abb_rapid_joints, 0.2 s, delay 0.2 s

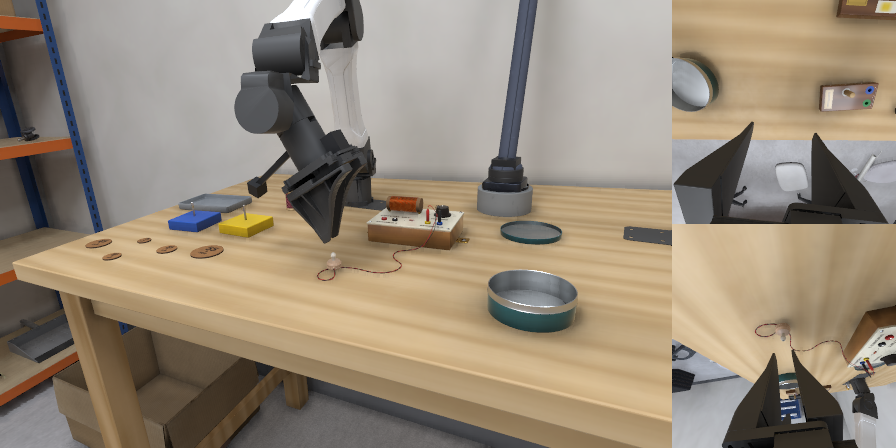R joints 17 16 102 56 60 -78, 384 -150 877, -6 50 -86, -99 -12 0, 20. L joints 1 25 76 80 90 -4, 399 297 932, -1 -1 -100, 8 100 -1, 75. Camera 846 196 1077, -77 -55 -31, -56 82 -7
T_ROB_R: MoveAbsJ [17.4,15.7,101.7,56.3,60.4,-77.6], vmax, fine, tool0;
T_ROB_R: g_MoveTo 20.4;
T_ROB_L: MoveAbsJ [0.9,25.4,75.5,79.7,89.7,-3.8], vmax, fine, tool0;
T_ROB_L: g_MoveTo 75.0;

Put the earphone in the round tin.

T_ROB_R: MoveAbsJ [17.3,15.8,102.6,55.2,60.4,-77.8], vmax, fine, tool0;
